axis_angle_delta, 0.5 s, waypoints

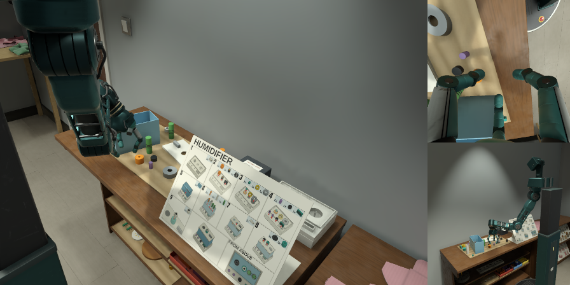R 359 300 103, -3 -1 -100, -68 73 2, 59, tips 0 -38 152, 33 19 153, -33 19 153. Base. Camera -181 -577 752, 66 54 -52, 65 -76 5

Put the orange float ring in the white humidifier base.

position: 6.4 0.3 -3.9; rotation: 0.01 -0.12 -0.99 12.7; gripper: 5.9; thumb: 0.0 0.0 0.0; index: 0.0 0.0 0.0; middle: 0.0 0.0 0.0
